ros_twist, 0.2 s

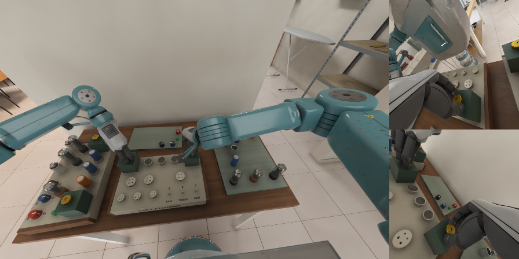R 438 -27 128, 0 0 -100, 95 32 0, 18, tips 14 30 124, 21 64 125, 4 60 125. L 437 218 128, 0 0 -100, 73 69 0, 18, tips 16 -30 124, 21 -64 125, 4 -62 125. Base. Head -6 47. Camera 146 -9 550, 68 -7 -73, -11 -99 0

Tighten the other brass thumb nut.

right_twist: {linear: {x: 0.005, y: 0.000, z: -0.001}, angular: {x: 0.04, y: 0.00, z: -1.82}}
right_gripper: {position: 0.003}
right_thumb: {thumb_x: 0.000, thumb_y: 0.000, thumb_z: 0.000}
right_index: {index_x: 0.000, index_y: 0.000, index_z: 0.000}
right_middle: {middle_x: 0.000, middle_y: 0.000, middle_z: 0.000}
left_twist: {linear: {x: 0.000, y: -0.001, z: -0.004}, angular: {x: 0.00, y: 0.01, z: -1.80}}
left_gripper: {position: 0.003}
left_thumb: {thumb_x: 0.000, thumb_y: 0.000, thumb_z: 0.000}
left_index: {index_x: 0.000, index_y: 0.000, index_z: 0.000}
left_middle: {middle_x: 0.000, middle_y: 0.000, middle_z: 0.000}
cmd_vel: {linear: {x: 0.000, y: 0.000}, angular: {z: 0.00}}
head: {pan: 0.00, tilt: 0.00}
